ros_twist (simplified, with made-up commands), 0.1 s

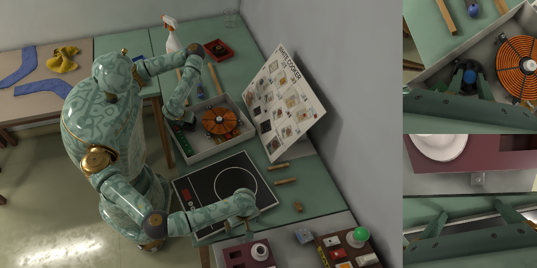R 634 -327 17, 4 -1 -100, -87 -49 -3, 110. L 362 163 61, 16 48 -86, 95 -31 1, 32. Base. Camera 570 -759 1159, -10 60 -79, 99 10 -5

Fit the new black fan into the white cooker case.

right_twist: {linear: {x: 0.000, y: 0.000, z: 0.000}, angular: {x: 0.00, y: 0.00, z: 0.00}}
right_gripper: {position: 0.110}
left_twist: {linear: {x: -0.001, y: 0.001, z: -0.033}, angular: {x: 0.00, y: 0.00, z: 0.00}}
left_gripper: {position: 0.000}
cmd_vel: {linear: {x: 0.000, y: 0.000}, angular: {z: 0.00}}
